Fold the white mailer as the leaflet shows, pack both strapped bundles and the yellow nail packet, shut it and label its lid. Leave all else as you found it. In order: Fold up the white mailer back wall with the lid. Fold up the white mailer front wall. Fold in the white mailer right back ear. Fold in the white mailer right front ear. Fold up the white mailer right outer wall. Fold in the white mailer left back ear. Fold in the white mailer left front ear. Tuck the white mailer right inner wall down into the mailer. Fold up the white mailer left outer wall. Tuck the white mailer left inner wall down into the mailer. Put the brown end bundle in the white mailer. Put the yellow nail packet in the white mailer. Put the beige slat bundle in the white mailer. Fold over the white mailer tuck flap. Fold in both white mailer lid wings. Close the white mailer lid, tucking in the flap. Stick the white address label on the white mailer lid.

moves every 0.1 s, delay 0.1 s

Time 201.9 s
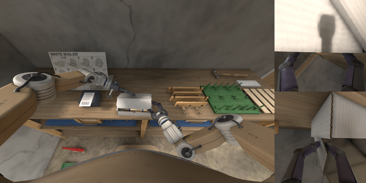C552 R526634326470534589405499468000t500493645i500508646e596595273 L492630342586550490468568566120t500569646i500432646e417563297 E500552

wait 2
Rt500504498i500484491
Rt500504499i500487494
Rt500501499i500496498
R500499499t500499500i500501500e502501496
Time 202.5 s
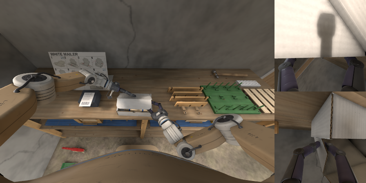C552 R526634326470534589405500468000t500493645i500508646e596595273 L493631342586550491468567567120t500569646i500432646e417563297 E500552

Rt500497500i500503500e503503494
R499499499500501500500t500495500i500505500 Li500501501
R498498498t500481501i500517500e500504495
Rt500471501i500528500e501504494 L500498498
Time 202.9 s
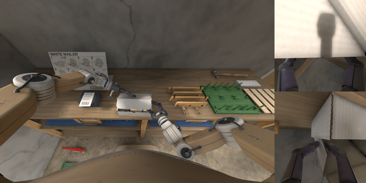C552 R526635326470534589405500469007t500489645i500512646e596596271 L493631341586550490468567567121t500569646i500431646e417564297 E500552

R499498496t500476501i500523500
R499499494500499500500e504503493
R500498489499497500500e508503489
R501498484499496499500i500502500e514502486
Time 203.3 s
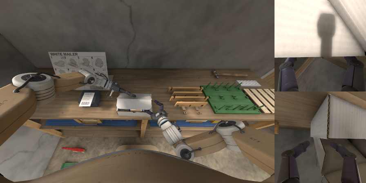C552 R526635324470534589405500468058t500462646i500537647e597598268 L493631341586550490468567567120t500569646i500432647e417563297 E500552

R503497478499493499500e518500485
R505496476498491499500e524496486
R510495477497489499500 Li500501500
R516492481496487498500
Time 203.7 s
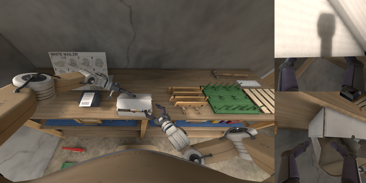C552 R528634315460538583410500457060t500462646i500538647e607597261 L493631341586550491468567567120t500569646i500432647e417563297 E500552

R523488485495484497500
R524484487495483496500 L500499498501500501500
R518478484494482496500
R506473479493482495500 L499500497502501501500i500501500
